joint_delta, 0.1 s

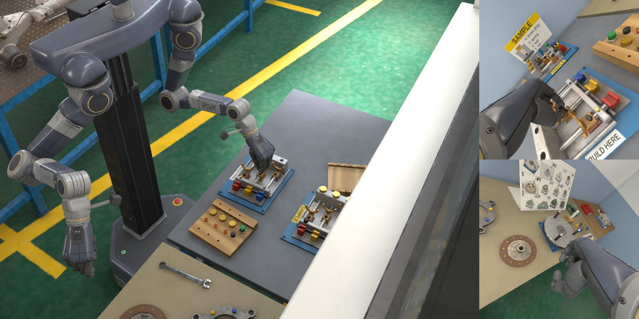R joints 107 53 -78 111 34 -83 39, 356 -521 222, 0 0 -100, 67 -75 0, 10, tips 18 29 106, 18 65 108, 6 43 74, -10 40 66, -21 39 59. L joints 38 -11 -36 109 2 -61 -14, 427 164 65, 4 -1 -100, -99 14 -5, 0, tips 12 -38 124, 19 -55 126, 7 -45 63, -10 -43 56, -22 -42 51. Torso joints 620. Base. Camera 1122 -849 1358, -43 55 -71, 80 60 -2

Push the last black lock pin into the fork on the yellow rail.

R500500500500500500500501t500500500i500500500m500500500r500500500l501500500 L500499501500501501498500t510463480i505537477m500500501r500500500l500500500 B500500500
